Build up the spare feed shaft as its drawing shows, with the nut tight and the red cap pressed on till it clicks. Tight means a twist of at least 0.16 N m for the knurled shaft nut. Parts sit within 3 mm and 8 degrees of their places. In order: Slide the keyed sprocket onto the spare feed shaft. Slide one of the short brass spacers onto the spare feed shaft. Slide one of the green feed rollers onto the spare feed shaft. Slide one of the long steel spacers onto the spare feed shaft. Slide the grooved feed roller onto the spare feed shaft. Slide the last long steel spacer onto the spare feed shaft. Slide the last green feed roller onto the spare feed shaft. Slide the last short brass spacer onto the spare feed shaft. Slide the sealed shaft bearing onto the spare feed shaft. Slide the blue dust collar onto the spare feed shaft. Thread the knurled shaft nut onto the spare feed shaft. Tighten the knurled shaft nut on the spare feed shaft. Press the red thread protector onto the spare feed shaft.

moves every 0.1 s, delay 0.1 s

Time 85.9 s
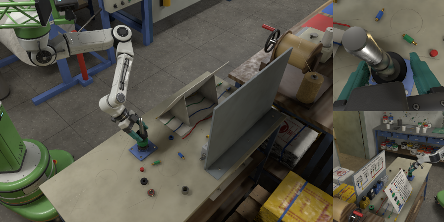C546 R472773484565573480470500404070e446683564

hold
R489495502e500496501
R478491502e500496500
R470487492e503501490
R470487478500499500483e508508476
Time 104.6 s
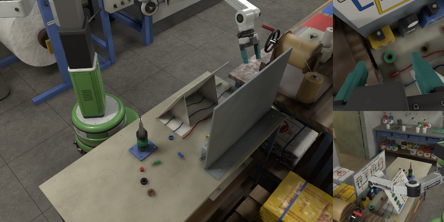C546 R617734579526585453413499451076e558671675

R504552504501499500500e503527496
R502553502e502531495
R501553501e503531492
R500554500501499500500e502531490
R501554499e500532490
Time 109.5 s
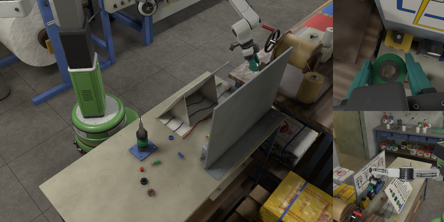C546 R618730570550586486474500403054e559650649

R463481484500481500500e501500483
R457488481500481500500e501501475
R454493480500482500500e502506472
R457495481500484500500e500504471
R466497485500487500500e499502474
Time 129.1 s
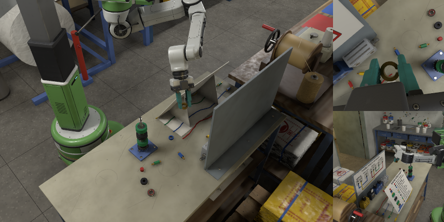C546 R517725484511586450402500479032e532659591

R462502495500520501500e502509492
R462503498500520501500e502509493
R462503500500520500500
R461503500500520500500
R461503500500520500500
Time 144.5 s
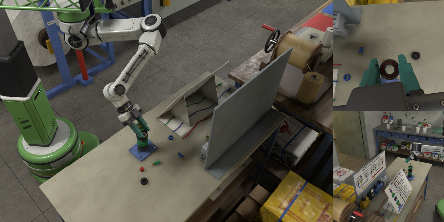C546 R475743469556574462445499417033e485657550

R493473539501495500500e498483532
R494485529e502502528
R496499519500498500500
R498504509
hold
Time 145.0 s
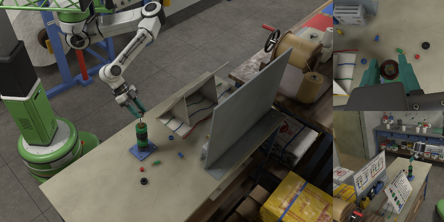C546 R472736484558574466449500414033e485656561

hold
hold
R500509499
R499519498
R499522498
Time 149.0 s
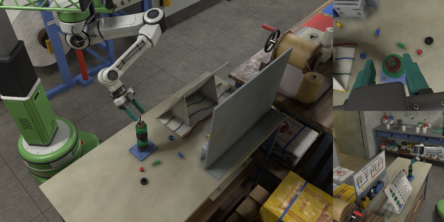C546 R471737486559574468452500412048e485655562

R547468495500496500500e494487532
R551476502500496500500e497502536
R549495514500495501500e499512536
R542514521500495501500e499515530
R527534524500496500500e502525523
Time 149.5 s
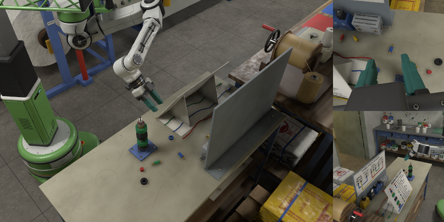C546 R495727488560576474460500408042e484655579

R513547522500496500500e504531513
R503555519500496500500e505536505
R498556517500496500500e505539502
R495556516500496501500e504542501
R493556516500496501500e503540501
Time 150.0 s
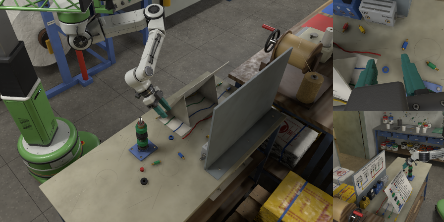C546 R500752498561576478467500406042e486674583

R494557515500496501500e500541501
R496555514501496500500e499540500
R499553512501497500500e496541501
R501550509500498500500e495537500
R504539506500498501500e496526499
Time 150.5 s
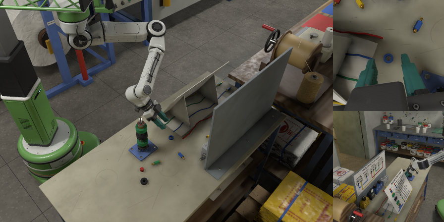C546 R498781505562577482472500404042e485695583

R506526502e497517497
R504513500e499507498
hold
hold
hold
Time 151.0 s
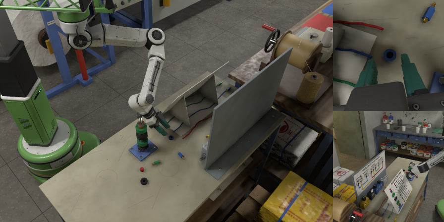C546 R500791506562577483474500403042e484699582

R505506499
R511512497
R515517496
R515518496
R512516497e499509493
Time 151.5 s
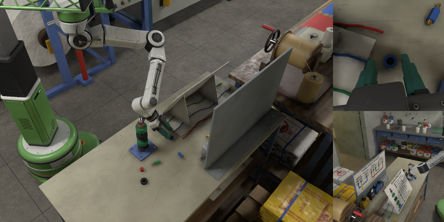C546 R506798504562577483474500403042e483703580

R509512498500500499460e500505493
R506506499500500499460
R502503499500500500460
hold
hold
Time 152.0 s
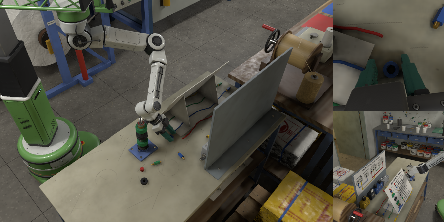C546 R508801504562577483474500403034e483705578

R500499500500500500466
hold
hold
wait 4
R499487500
R497472499
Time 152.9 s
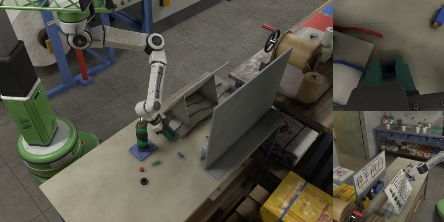C546 R508801504562577483474500403025e484704579

R494457497e506471504
R491449495e506467502
R489445493e506463500
R487445493e504465499
R485444492e503466499
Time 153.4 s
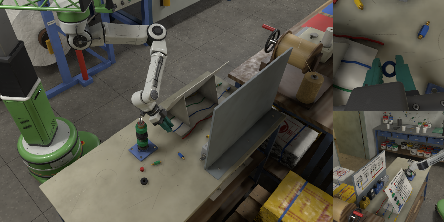C546 R504777502562577483474500403025e486687580

R484444492e502466497
R483445491e501465494
R481446489e500467490
R478448488e500468488
R474451486e500471484
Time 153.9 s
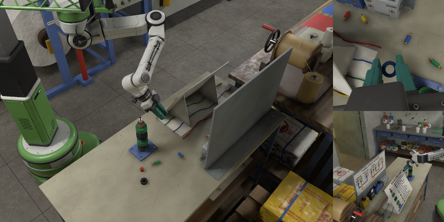C546 R495748497562577483474500403025e486670577

R467459482e501477472
R460470479e501486460
R457480477e502494454
R460491479e501501454
R475506486e501508467
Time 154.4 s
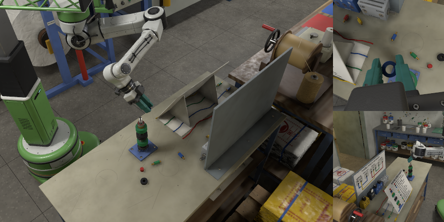C546 R476732487562577483474500404025e487663558

R490516495e501511484
R499514500e501509496
Re500503499
R500500500
hold
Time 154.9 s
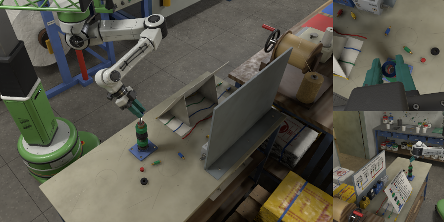C546 R472736485562577484474500403025e487666554

hold
R499510499
R498520498
R499523498
R499518499
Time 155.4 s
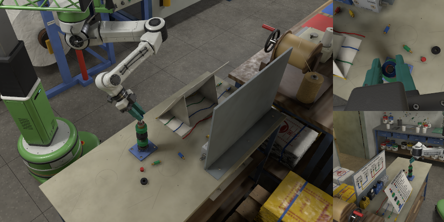C546 R472743484562577484474500403025e488671552

R500511500e500504497
Re500499499
hold
hold
hold
R499501500
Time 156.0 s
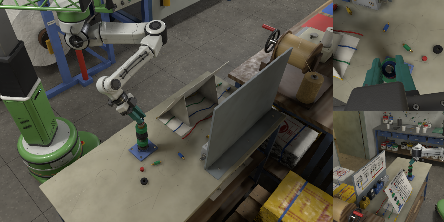C546 R472745484562577483474500403025e488672551

R499503500
R499504500
R500505500
R500506500
R500506501
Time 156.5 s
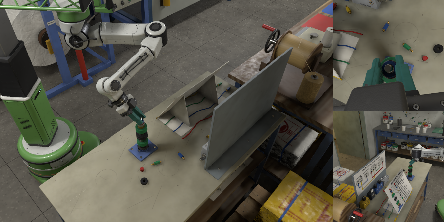C546 R471748484562577484474500403025e488674551

R500504500
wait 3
R500500500500500500517
hold
R500501500
hold
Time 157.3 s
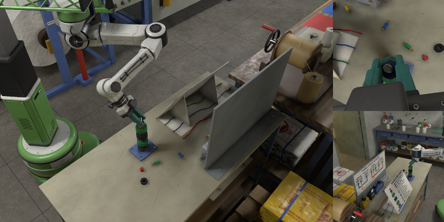C546 R471749484562577484474500403026e488675551

hold
hold
hold
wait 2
R488495501500500501512
R475492501500501502500e498498486
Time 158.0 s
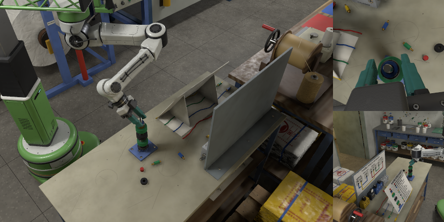C546 R471749484562577484474500403042e488675550

R463496491501504504500
R460504479503506507500
R464515467505508511500e494517466
R472523460505510513500e493517472
R481528455505511514500
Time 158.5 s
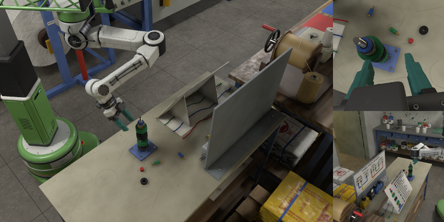C546 R454751475550585482465501406054e485681535

R489530454506512514500
R499532455507512514500
R508533458507511513500e493522487
R519532462507511513500e493520489
R528530467508511513500e493519490
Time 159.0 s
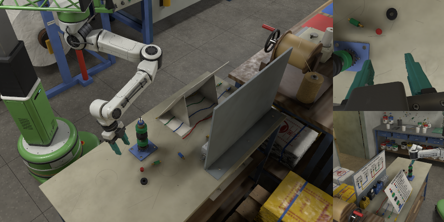C546 R452767452525596486447501415054e481692527

R535529472508511512500
R538528477508511511500
R536529482507510510500
R532530486506508508500
R521528491503505505500
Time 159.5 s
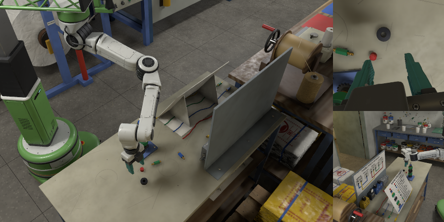C546 R468782439503600498432500427054e475704519

R512522495501503502500
R505512499
R502504500
hold
R501500500
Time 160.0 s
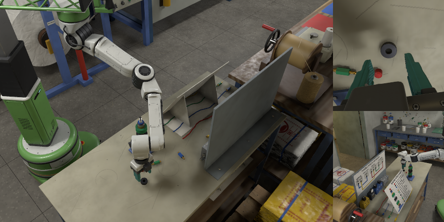C546 R473790438500600500429500429054e473707517

hold
R501504500
R500512500
R499519500e495507495
R499523500
R500522500
